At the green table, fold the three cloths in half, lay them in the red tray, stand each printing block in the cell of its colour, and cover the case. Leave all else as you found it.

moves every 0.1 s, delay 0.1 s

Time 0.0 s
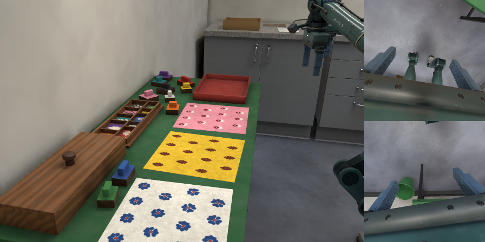C524 R647582625500600500496500400110e677560685 L606578541499600500502500600110e642555483

hold
R500497500 L500497500
R500490500e500491500 L500490500e500491500
R500482500e500482500 L500482500e500482500
R500476500e500476500 L500476500e500476500
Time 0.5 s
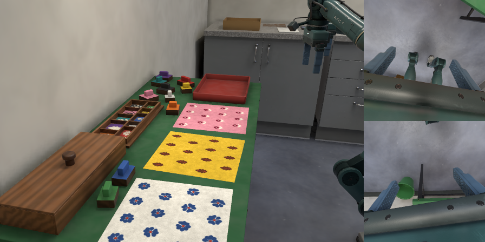C524 R647579625500600500496500400110e677559685 L606575541500600500502500600110e642553484

R500475500e499476500 L500475500e500476501
R500475500e499477499 L500475500e500476501
R500481500e500480500 L500480500e500480500
R500489500e502485501 L500489500e500486499
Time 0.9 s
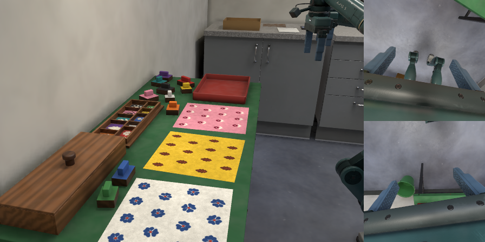C524 R647568625500600500496500400110e676549685 L606564541499600500502500600110e642543484

hold
hold
hold
hold
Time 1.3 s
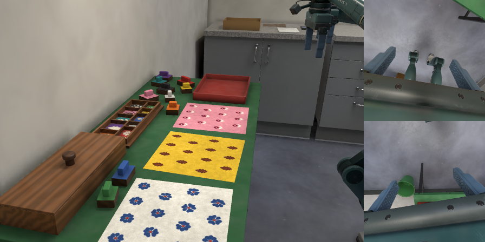C524 R647567625500600500496500400110e677545685 L606563541500600500502500600110e643540483

hold
B501501500
B504503499
L500500500 B507507498
B511511496
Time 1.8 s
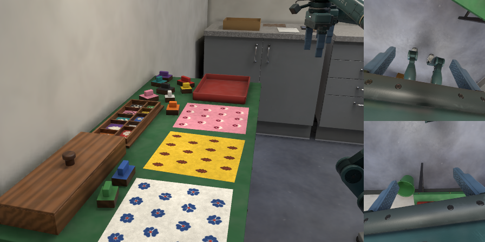C524 R646567625500600500496500400110e676545684 L605563540499600500503500600110e642540483

B515515495
B519518494
B522521493
B525524492
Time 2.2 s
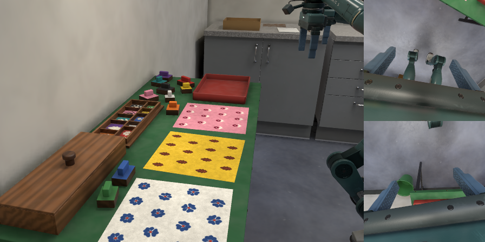C524 R640567619500600500494500400110e672545680 L598563536499600500504500600110e635540479

B528528491
B531530490
B533532490
B536534489
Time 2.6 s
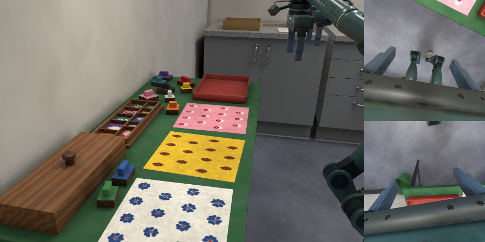C524 R629567610500600500491500400110e663545670 L584563528499600500507500600110e621540470

B538536488
B539537488
B540538488
B541540487
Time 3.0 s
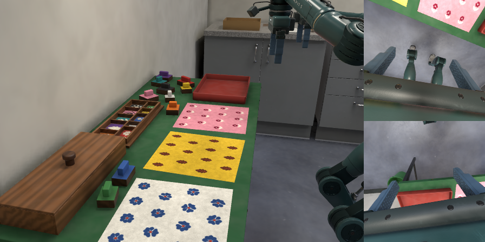C524 R614567600500600500488500401110e651545658 L567563519499600500510500599110e601540460

B541540487
B541540487
B541539487
B540538487
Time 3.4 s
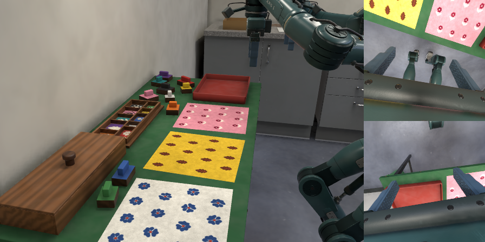C524 R597567588500600500484500401110e636545645 L547563508500600500514500599110e580540449

B540538487
B539537488
B537536489
B534533489
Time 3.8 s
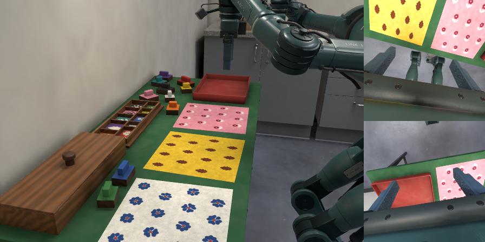C524 R581567577500600500481500402110e622545633 L528563500500600500518500598110e558540439

B532531489
B530529490
B528526492
B524523493
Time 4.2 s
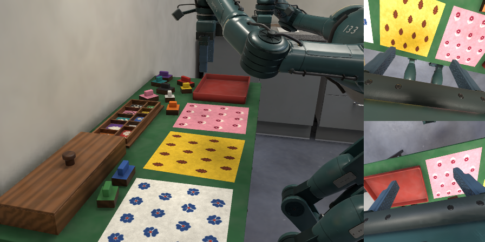C524 R568567569500600500478500403110e610545624 L512563494500600500521500598110e540540432

B521520494
B517517494
B514513495
B510510497
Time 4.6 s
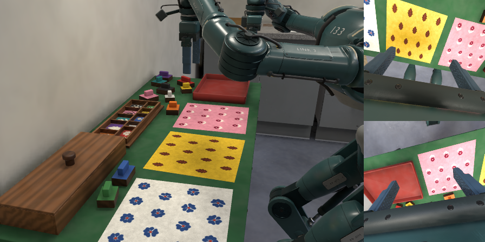C524 R560567565500600500476500403110e602545618 L503563490500600500522500598110e528540427

B506506498
hold
hold
hold
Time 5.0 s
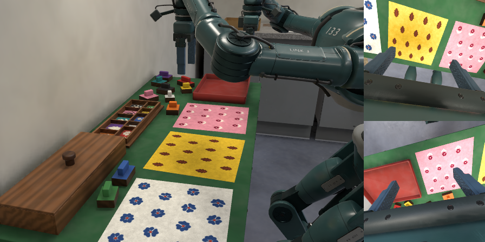C524 R557567563500600500475500403110e599545616 L500563489500600500523500597110e524540426

hold
hold
R496503501500503500497 L500504503500503500497
R493507502500507500494e501498500 L500508506500507500494e500498501
R489511503500510500500e503495501 L499511509500510500500e500495503
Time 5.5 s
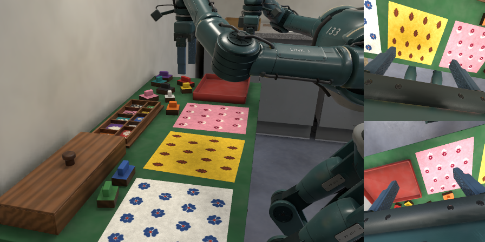C524 R557567564500600500474500403108e599546616 L500563490499600500524500597107e524540426

R488511504500511500494e503493501 L499512510500511500494e501494501
R486513505500513500500e502494500 L499515512500513500500e500494505
R483515505500515500494e500495500 L499516513500515500494e501494504
R481518505500517500500e497500499 L499519514500517500500e500495508
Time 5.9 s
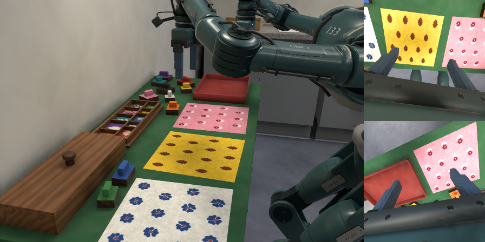C524 R552572565501600500459500409098e600543616 L500569494499600500540500592098e524538427

R480519506500518501494 L499520515500518500494e500497509
R479520506500518501500 L498521517501518500500e499501513
R479520506500518500494 L498521517501519500494
R480519506500518500500 L499521516500518500500
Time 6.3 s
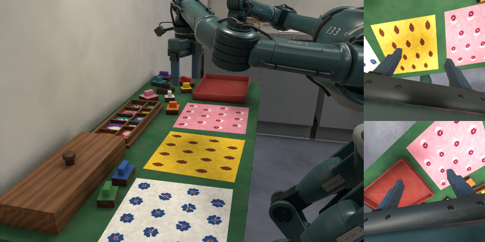C524 R543580568500600500437500422086e598544615 L499577500499600500562500579086e524537431

R481518505500518501495 L499520515500517500495
R482516505500517501500 L499519515500516500500
R482516505500515500495 L498518514500516500495
R483516505500515500500 L499517513500515500500
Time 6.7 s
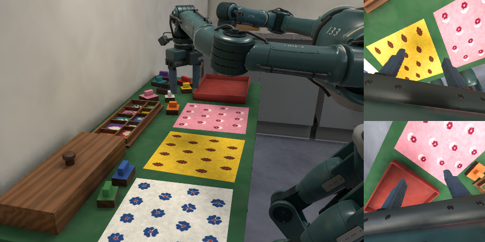C524 R535588570500600500419500441075e594547614 L498585507500600500580500560075e524541437

R483516505500515500494 L499517514501515500494
R482516505500516501500 L499518514501516500500
R481517505500517501494 L499519515500517500494
R480519506500518500500 L498520516500518500500
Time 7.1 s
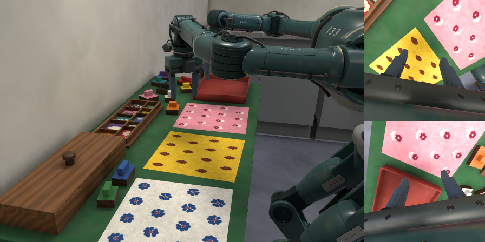C524 R528594572500600500408500461064e590550612 L498593513500600500591500540064e524545443

R479519506500518500494 L498521517500519500494
R479520506500519501500 L499522516501519500500
R480519506500519501494 L499521516501518501494
R481518506500517500500 L498519515500517501500
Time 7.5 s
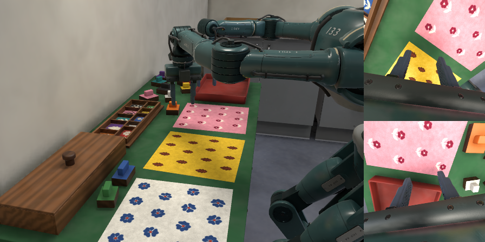C524 R519603574500600500401500487052e586553609 L497602519501600500599499514052e526549450

R482517505500515500497 L499518515500516500497
R484515504500514500500 L499516513500514500500
R486512504501512501497 L499513511501512500497e505504511
R489510504501510501500 L499511509501510501500e503500510
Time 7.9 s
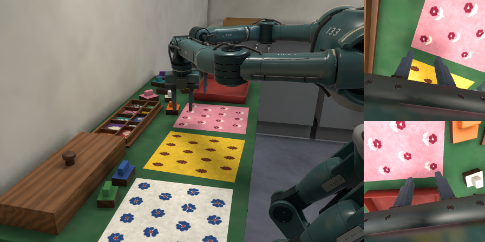C524 R512610577501600499401501510043e581556605 L496609525500600500600500491043e528553457

R491508502500508501500 L499510507500508501500e504503508
R495505501500505500500 L499505504500504500500e502503507
hold
R500500500 L500500500500500500500
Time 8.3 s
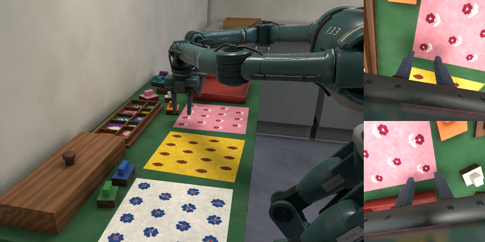C524 R508613578500600500403500522040e579557603 L496613528500600500598500479040e529554461

hold
hold
hold
R499504500 L500504500
R499508500 L500509500
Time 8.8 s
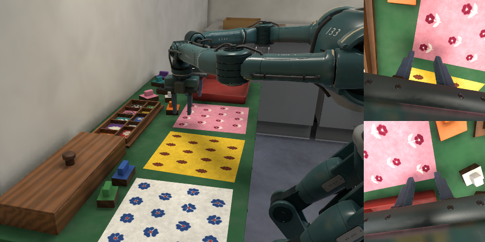C524 R508613578500600500403500522040e578558603 L496613528500600500598500479040e529554461

R499512500e499500499 L500513500
R499514500e500502499 L500514500500501500500
R500514500 L500515500
R500515500 L500515501
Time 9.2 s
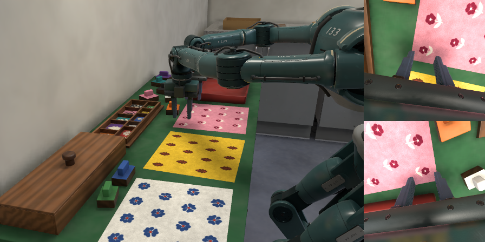C524 R507617578500600500402500522040e578558602 L496618528500600500598500479040e530556462

R500513500 L500513501
R500511500 L500510500
R500507500 L500507500
L500503500
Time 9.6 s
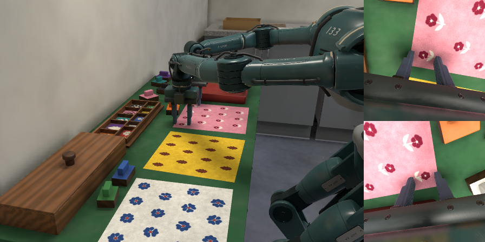C524 R507623578500600500402500522040e578561602 L496623529500600500598500478040e531559463

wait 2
R500501500 L500503500
R500502500 L500504500
R500503500
R500504500 L500505500
hold
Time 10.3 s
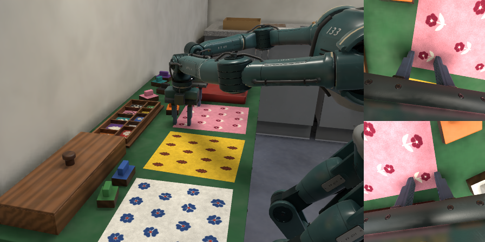C524 R507623578500600500402500522040e578561601 L496624529500600500598500479040e531560463

hold
R501504500500500500495 L501505500500500499495
R502504499500500500490 L502504500500500499490
R502504499 L503504499
R501504500500500500496 L503504499500500499496
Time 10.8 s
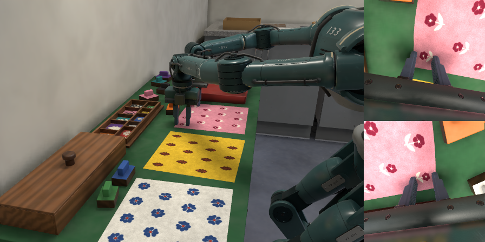C524 R508623578500600500402500522030e578561602 L496624529500600500598500479031e530560462

R502504500 L504504499
R502504500500500500495 L504504499500500499495
R503504500 L504504499
R502504500500500500495 L503504499499500499495
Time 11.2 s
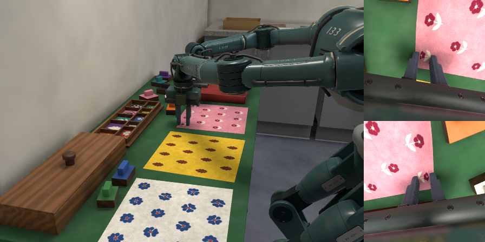C524 R509623577500600500402500522022e579561602 L497624528499600501598501479022e530560461

R503504500 L504504499
R502504500500500500495 L504504499500500500495
R503504499 L505504499
R503504500500500500496 L504504499500500499497
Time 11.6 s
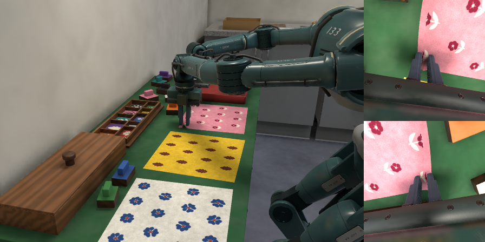C524 R510623577500600500402500522013e579561603 L498624528499600501598501478012e530560461

R503504500 L504504499
R502504500500500500497 L504504499499500499497
R503504500
R503504500 L503504499
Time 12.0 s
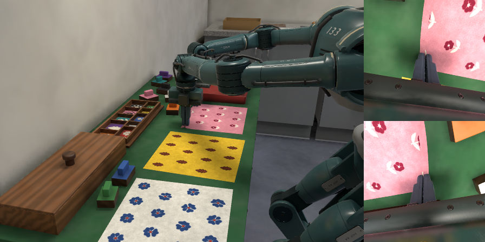C524 R510623577500600500402500522000e580561603 L499624528499600500598501479002e530560460

R504504500 L504504499500500499500
R504504499 L504504498
hold
R503504500
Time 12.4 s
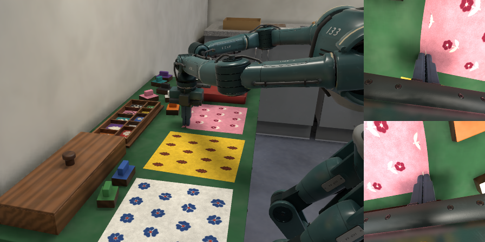C524 R511623577499600501402499522000e581561604 L500624528499600500598501479002e529560459

hold
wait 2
R502500500 L503501499
R503496500 L503497499
R502491500 L502492499
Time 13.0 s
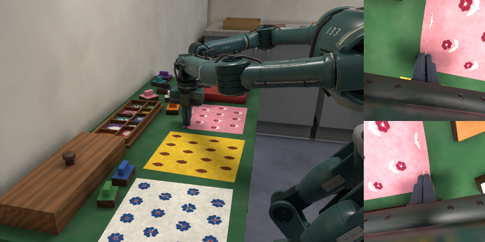C524 R512623577500600500402500522000e581561604 L500624528500600500598500478002e529560459

R502486499 L502486499
R503484499500500502500 L504485499500500502500
R506485499500500504500 L506485499501500504500
R508486499501500505500 L507486498501500505500
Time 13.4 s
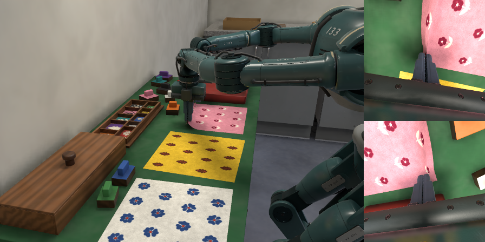C524 R513618576498600501402498522000e582559605 L502618527498600500598502479002e528558457

R509487498501500504500 L508487497501500504500
R509489497501500504500 L510490497501500504500e496490491
R510491498501500504500 L510491497501500504500
R512491497501500505500 L512491498501500505500
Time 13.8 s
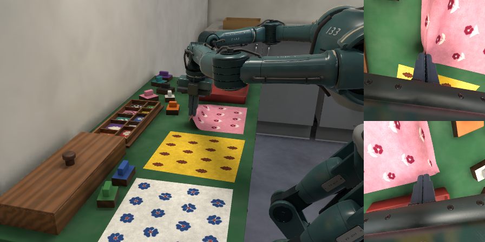C524 R517613575491600502403491522000e587557609 L505613526491600502597509479002e526554453

R513492497501500506500 L513492497501500505500
R513493497501500506500 L513492497501500505500
R512494497501500505500 L512494497501500505500
R511495497501500503500 L511496497501500504500
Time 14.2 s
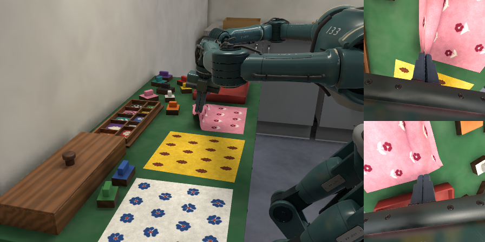C524 R521609575484599504404484522000e593556613 L510610525485599504596516479002e525552449

R509497498500500502500 L509497498501500503500
R505499499500500502500
hold
L500500500
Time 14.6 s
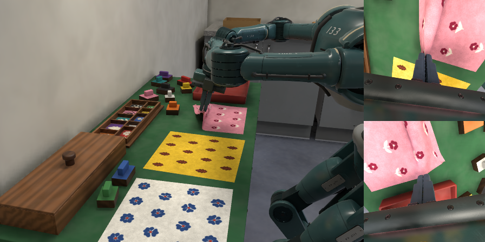C524 R525608574479598504405479522000e597555615 L514608525480598505596521479002e525551447

hold
hold
hold
R496500501500500498509 L495502501499500499500
R491500502500500496522 L491504502499500497500
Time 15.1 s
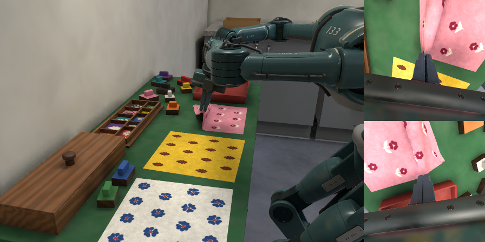C524 R525608574480598504405479522000e597555615 L514608525480598505596520479002e525551447

R486501503499500495500 L486506503499500495500
R485501503498500494522 L485508504499500494500
R485501503499500494500 L485510504499500494500
R486501503499500495512 L487511503499500494500
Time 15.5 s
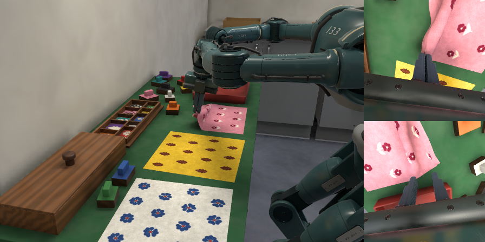C524 R519608575488599502403487522034e592555612 L508611526487599503597513479002e526552450

R486502503499500495500 L488511503499500495500
R487504503499500496509 L490512503499500496500
R488508502499500496500 L491515502499500496500
R488510501499500495505 L491517502499500496500
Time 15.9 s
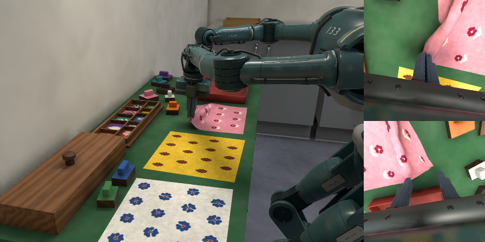C524 R514610576494600501403494522051e585556608 L503616527495600501598505479002e527556454

R490510501499500496500 L493516502499500496500
R493508501500500497500 L496512502
R497505501 L499506501500500499500
R498502500500500500500 L499502500
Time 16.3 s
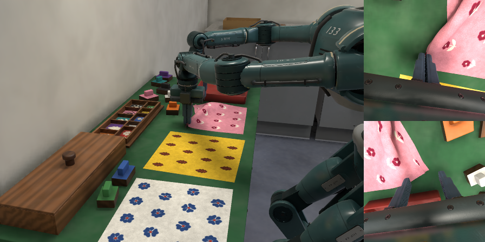C524 R510613576500600500402500522056e580557604 L501622528500600500598500479002e529559458

L499500499
hold
hold
L500500500
hold
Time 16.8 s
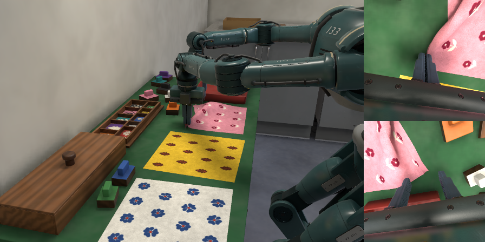C524 R510614576500600500402500522056e580557604 L501622527500600500598500479002e529560458

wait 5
R503501496500497500503
R506502493500494500497
R509504490500491500500
R509506489500490500495
R508508490500489500500
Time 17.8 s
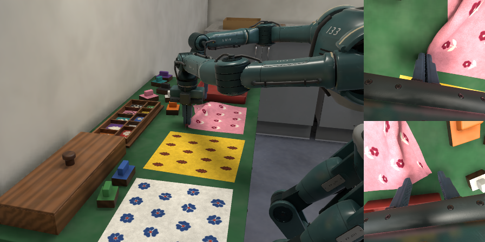C524 R512614574500600500401500515053e581558604 L501622527500600500598500479002e529560458

R506509492500489500500
R504509496500491500500
R502509498500493500500
R501511499
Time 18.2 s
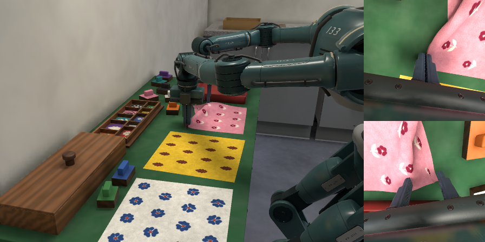C524 R515618571500600500400500500051e581559605 L501622528500600500598500479002e529560458

R500513499500499500503
R500512500500500500503
R500510500500500500503
R500506500500500500496
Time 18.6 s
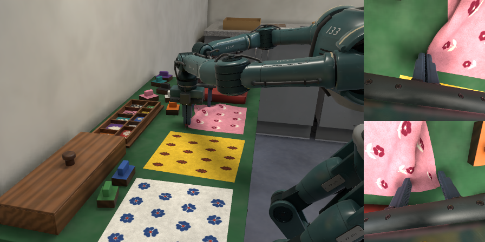C524 R515623571500600500400500496054e581561604 L501622528500600500598500479002e529560458

hold
hold
R499503500500500500497
hold
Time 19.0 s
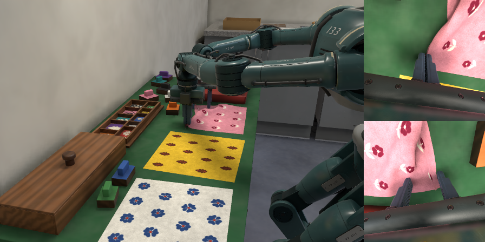C524 R515624571500600500400500496051e581562604 L501622527500600500598500479002e529559458

hold
hold
R499503500499500501497
hold
